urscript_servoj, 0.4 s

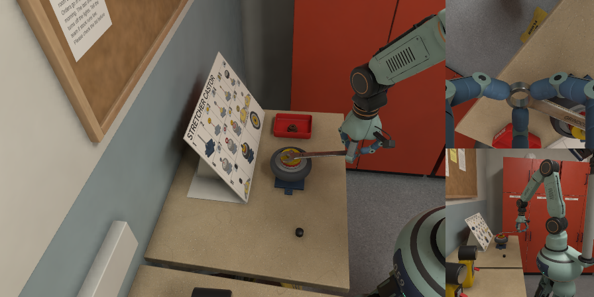R joints 67 4 135 7 38 -61, 125 -297 148, 0 -1 -100, 98 -20 0, 23, tips 0 -19 131, 17 10 131, -16 10 131. Torso joints 308. Base. Camera 499 322 886, -2 -70 -71, -98 14 -11
servoj([1.1636, 0.0686, 2.3565, 0.1251, 0.6706, -1.0622])
rq_move(214)
set_thumb([0.000, -0.019, 0.131])
set_index([0.017, 0.010, 0.131])
set_middle([-0.016, 0.010, 0.131])
set_torso([0.308])
set_base([0.000, 0.000, 0.0000])

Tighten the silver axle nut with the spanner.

servoj([0.9324, 0.1099, 2.4430, 0.1461, 0.5236, -0.8004])
rq_move(240)
set_thumb([0.000, -0.005, 0.121])
set_index([-0.004, -0.002, 0.112])
set_middle([0.003, -0.001, 0.116])
set_base([0.000, 0.000, -0.0001])
